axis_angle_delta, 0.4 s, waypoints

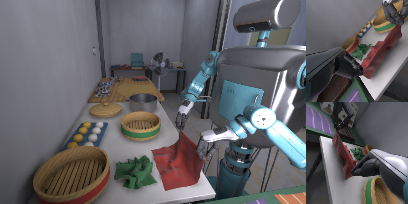R 372 -97 895, 13 6 -99, 91 40 14, 0, tips 12 46 124, 21 45 124, 3 51 128. L 428 120 905, 12 -7 -99, -86 48 -14, 0, tips 14 -38 125, 21 -48 125, 7 -49 125. Base. Camera 793 428 1274, -41 -84 -36, -90 42 3

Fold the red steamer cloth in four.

right position: 1.2 -0.1 -0.3; rotation: -0.37 0.84 -0.40 1.2; gripper: 0.0; thumb: 0.6 2.8 -1.3; index: -0.3 -1.5 -0.8; middle: 0.2 -1.3 -0.8
left position: 1.0 -0.2 -0.3; rotation: 0.72 0.70 0.04 0.7; thumb: 0.5 -3.2 -1.5; index: -0.3 1.9 -0.9; middle: -0.1 0.9 -0.5
base: 0.0 0.0 0.0
